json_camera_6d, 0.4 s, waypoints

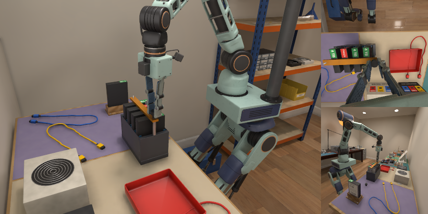R -20 7 793, -2 89 45, 64 35 -68, 23. Base. Camera 569, 1 -90 -44
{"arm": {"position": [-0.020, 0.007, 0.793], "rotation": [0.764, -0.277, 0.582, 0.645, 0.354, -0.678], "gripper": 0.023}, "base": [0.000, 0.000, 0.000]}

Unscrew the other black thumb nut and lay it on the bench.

{"arm": {"position": [-0.020, 0.007, 0.792], "rotation": [-0.065, -0.452, 0.890, 0.998, -0.016, 0.064], "gripper": 0.000}, "base": [0.000, 0.000, 0.000]}
